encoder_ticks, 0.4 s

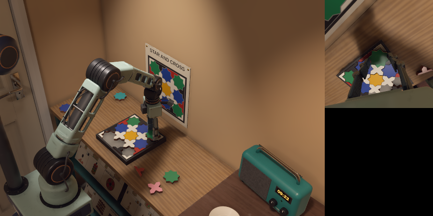R joints 1 37 14 94 -11 50 39, 553 82 60, 0 0 -100, -38 -92 0, 64. Torso joints 313. Base. Camera -295 -927 1241, 52 58 -62, 75 -67 0
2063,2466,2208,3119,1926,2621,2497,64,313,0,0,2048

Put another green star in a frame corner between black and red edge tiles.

2061,2475,2205,3122,1924,2610,2499,55,313,0,0,2048
